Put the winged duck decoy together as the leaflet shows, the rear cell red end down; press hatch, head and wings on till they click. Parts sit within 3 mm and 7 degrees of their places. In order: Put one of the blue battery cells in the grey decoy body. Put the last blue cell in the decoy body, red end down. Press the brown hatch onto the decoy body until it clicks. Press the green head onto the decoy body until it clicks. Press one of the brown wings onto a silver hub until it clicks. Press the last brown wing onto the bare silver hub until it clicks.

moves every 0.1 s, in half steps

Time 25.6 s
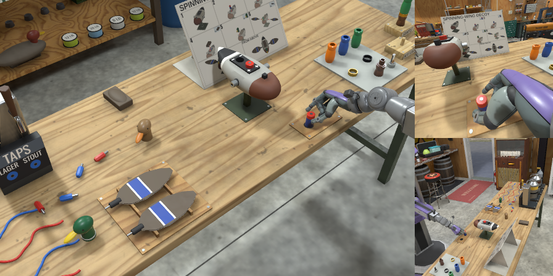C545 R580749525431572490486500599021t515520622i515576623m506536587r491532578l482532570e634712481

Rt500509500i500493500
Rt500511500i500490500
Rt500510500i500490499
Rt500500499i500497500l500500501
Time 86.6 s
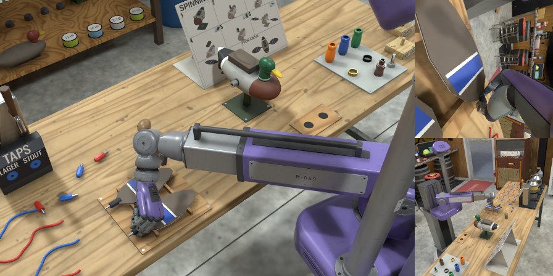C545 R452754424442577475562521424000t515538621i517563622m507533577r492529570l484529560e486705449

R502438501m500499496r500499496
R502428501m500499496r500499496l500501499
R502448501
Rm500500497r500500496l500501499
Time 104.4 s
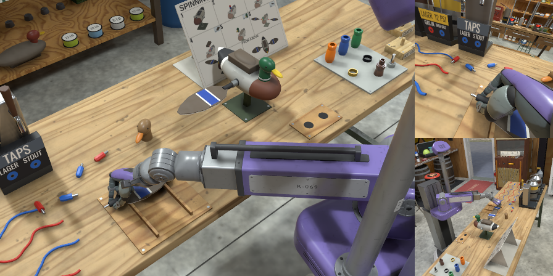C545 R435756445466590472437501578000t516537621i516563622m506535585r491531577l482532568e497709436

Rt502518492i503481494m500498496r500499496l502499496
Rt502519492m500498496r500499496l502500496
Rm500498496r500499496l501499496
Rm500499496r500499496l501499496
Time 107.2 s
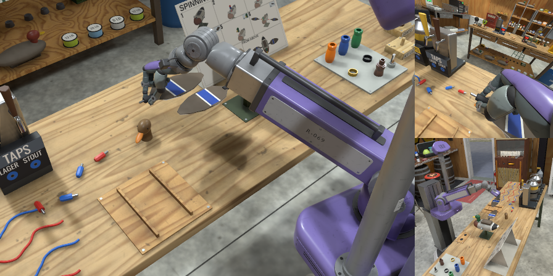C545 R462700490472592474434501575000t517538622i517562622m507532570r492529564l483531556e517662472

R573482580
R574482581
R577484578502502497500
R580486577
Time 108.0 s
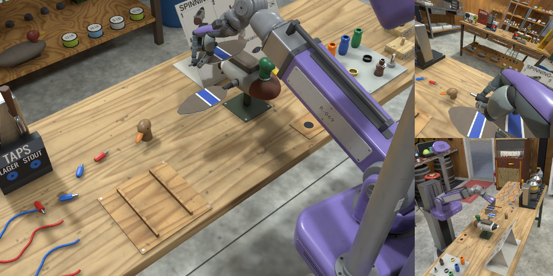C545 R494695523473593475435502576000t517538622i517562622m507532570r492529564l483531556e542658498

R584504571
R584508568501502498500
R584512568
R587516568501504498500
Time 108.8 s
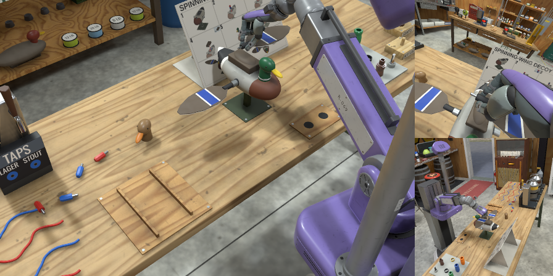C545 R530702552474593476438502578000t517538622i517562622m507532570r492529564l483531556e571663521

R584538555
R580548553502502497500
R576556549502502497500
R572566544501504496500
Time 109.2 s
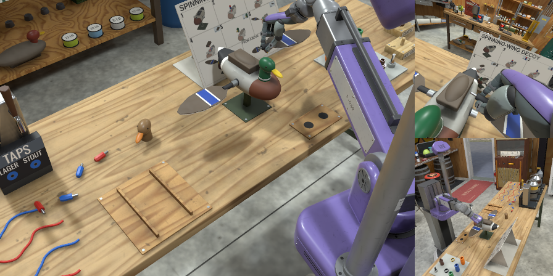C545 R546712563474594477439502579000t518538622i517562622m507532570r492529564l483531556e584671530

R568574539501504496500
R557574530
R524554508502502497500
R489528484
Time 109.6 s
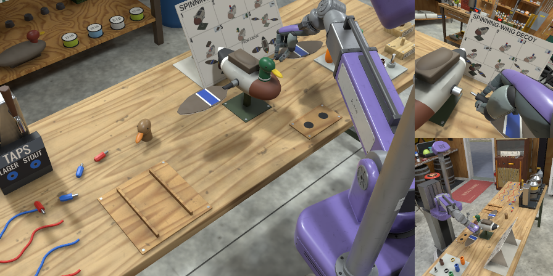C545 R557727569475594478441503581000t518538622i517562622m507532570r492529564l483531556e592683535

R480510480
hold
hold
hold
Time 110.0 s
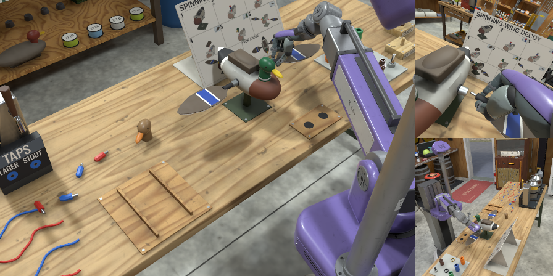C545 R555728567476595479441503581000t518538622i517562622m507532570r492529564l483531556e590684533

hold
hold
R500498497
hold
hold
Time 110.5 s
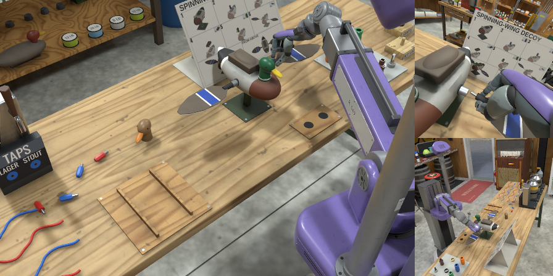C545 R555728567476595479441503581000t518538622i517562622m507532570r492529564l483531556e589684532

hold
R501498498501496498500
R498498499504490498500
R497498498505486496500
R496498495505484496500
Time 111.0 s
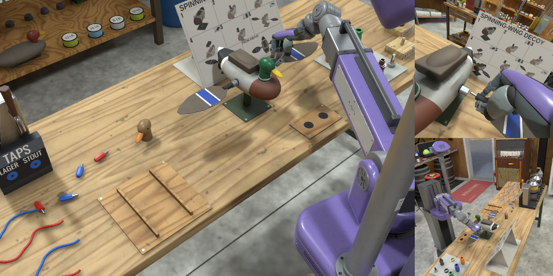C545 R554728567479595479436503577000t518538622i517562622m507532570r492529564l483531556e589684533

R496498495504488498500
R495498494
R493498492501498498500t501519492
R492498491
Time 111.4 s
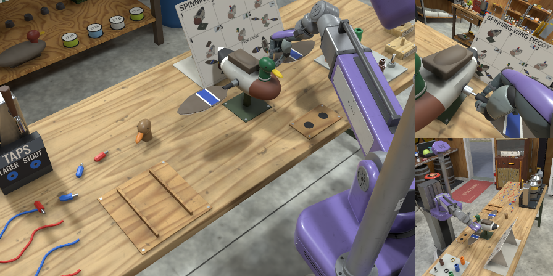C545 R553728566481596480432502574000t518538622i517562622m507532570r492529564l483531556e588683533

R492498491500500500500
R492498491
R493498492
R495498494
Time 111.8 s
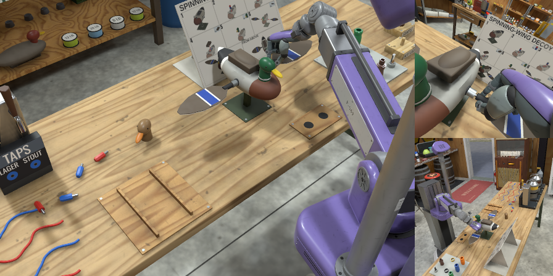C545 R551728564481596480432502574000t517538622i517562622m507532570r492529564l483531556e586683531

hold
hold
R500498497
R498498496t504531482i505467486m500500502r500500499l501500502
R495498494t508545467i510452471
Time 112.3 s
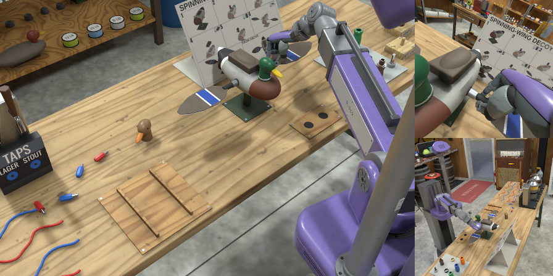C545 R551729564481596480432502574000t517538621i517562622m507532570r492529564l483531557e586683531

R492498491t509548461i512449465m500500501
R488498489m500500499l500500501
R485498486i513448464
R482498487
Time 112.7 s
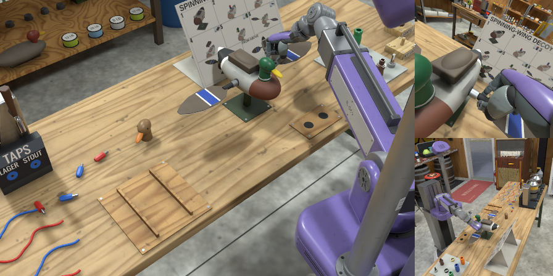C545 R550729563481596480433502574000t515541620i516563622m507533571r492529564l483531557e585683530

R479498484t510545462m500500499l501500500
hold
hold
hold
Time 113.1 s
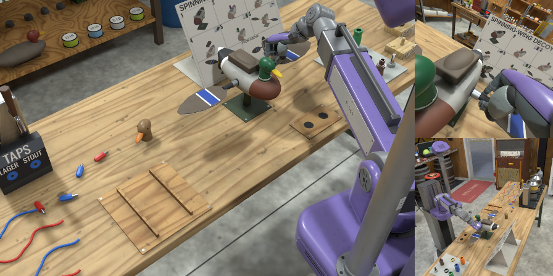C545 R550729562481596480433502574000t511542620i515564622m507533570r492529564l483531557e584683529

R491496496
R497496500
R502498507
R506496509
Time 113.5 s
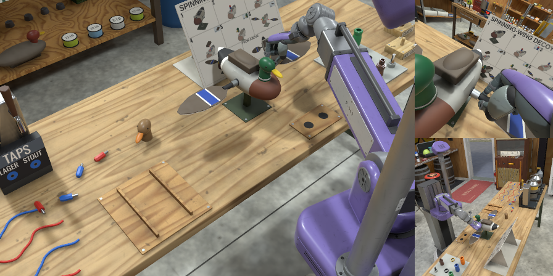C545 R550729562481596480433502574000t513542620i515564622m507533570r492529564l483531557e585684530

R504496508
R502496507
hold
hold
R502500501500500500500 B500500500
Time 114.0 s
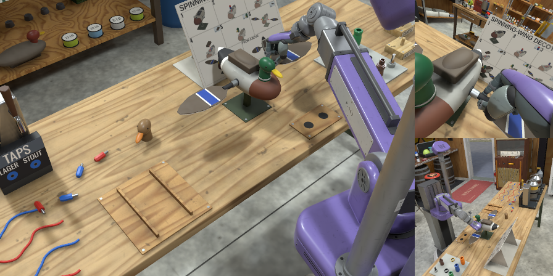C545 R550729563481596479432502573000t515542620i516564622m507533570r492529564l483531557e585684531

hold
R502498501t509543463
hold
R500498500
Rt509543465i513445463
R502498501
hold
hold
R500498500
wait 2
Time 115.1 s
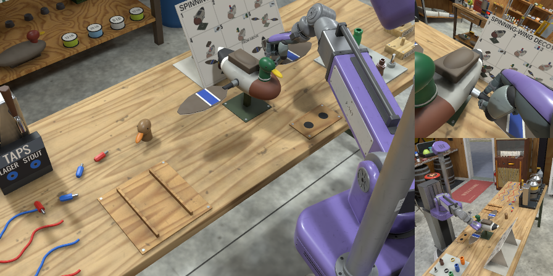C545 R550729562481596479432503574000t514542619i515565622m507533570r492529564l483531557e585684530

hold
Rt504529482i507462483
Rt501505498i501493499r500500499
Rt500499500i500501500r500500501
Rr499500500
R501500498i500501500r499500500
Rt500500499i500501500r500500499
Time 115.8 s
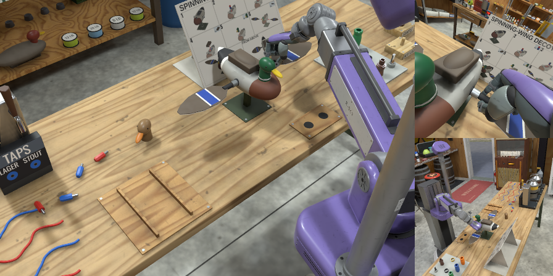C545 R550729562481596479432503573000t513540620i515567623m507533570r492529565l483531557e585684530

Rt500497499i500504500
Rt501491500i500508500m500502505r500500503l500500502
Rt501486502m500502510l499500508
Rt501489502i499504500m500501507r499501509l500500507
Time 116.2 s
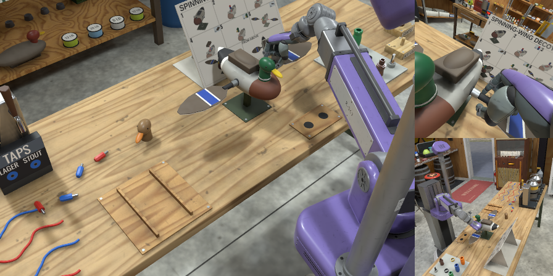C545 R550729562481596479432503573010t514530621i515575623m507534577r492529568l482530561e585684530

Ri499500500m499502509l500501509
Ri500498500m499502505
Ri500497500m500501503r500501503l500501505
Ri500497500m500501503r500501503
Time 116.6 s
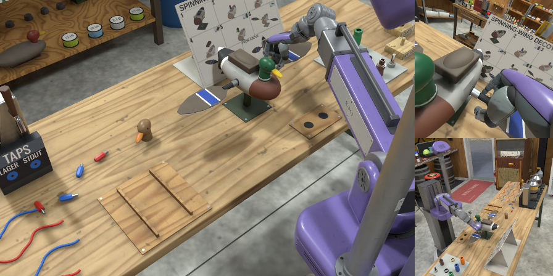C545 R550729562481596479432503573013t514526621i515573623m506536582r492530576l482531568e585684530

Ri500497500
Ri500497500r500501502l500501502
Ri500497500m500501502l500501502
R503484502
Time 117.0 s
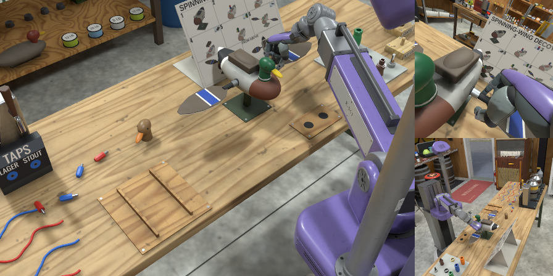C545 R550729562481596479432503573012t514526621i515570623m506536585r492531578l482532570e585684530

R506458509m500500502
R509434502504500501500t501494501i500506500
R511420478509500502500t501491500i500509500
R510420457513500502500t500488500i500512500
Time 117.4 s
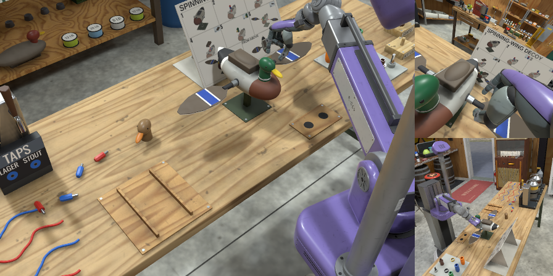C545 R552715561481597484432499573021t515520622i515575623m506536587r492531578l482532570e587674528

R510434447515500504500t500488500i500511500
R507458458510500503500t500492500
R504482478504500501500
hold
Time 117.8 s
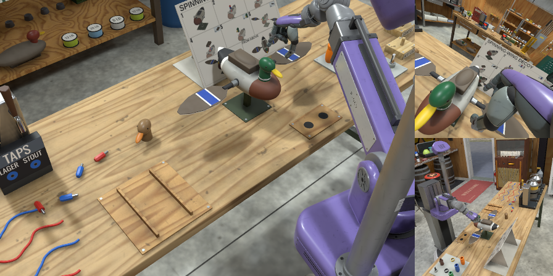C545 R553707554480597490432493573035t515510622i515585623m506536587r492531578l482532570e588668517

hold
hold
R501498498
hold
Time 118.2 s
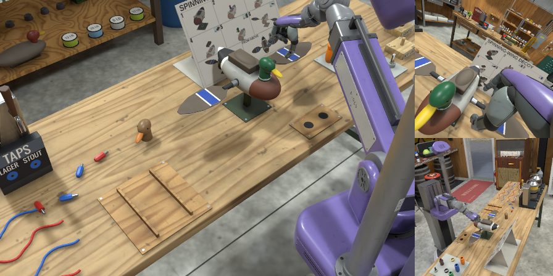C545 R553707554480597490432493573035t515510622i515585623m506536587r492531578l482532570e588668517

hold
hold
hold
hold
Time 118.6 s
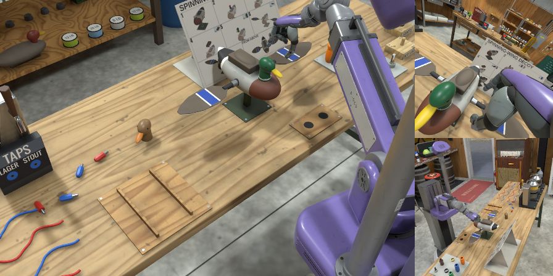C545 R553707554480597490432493573035t515510622i515585623m506536587r492531578l482532570e588668517

done
